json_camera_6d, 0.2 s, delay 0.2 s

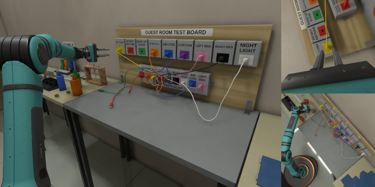R -222 -276 1153, 91 -14 39, -5 89 44, 27. Camera 446, -5 -92 -39
{"arm": {"position": [-0.222, -0.276, 1.153], "rotation": [0.409, 0.423, -0.808, -0.047, 0.895, 0.444], "gripper": 0.027}}

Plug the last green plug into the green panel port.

{"arm": {"position": [-0.246, -0.257, 1.124], "rotation": [0.577, 0.544, -0.609, -0.320, 0.837, 0.445], "gripper": 0.033}}
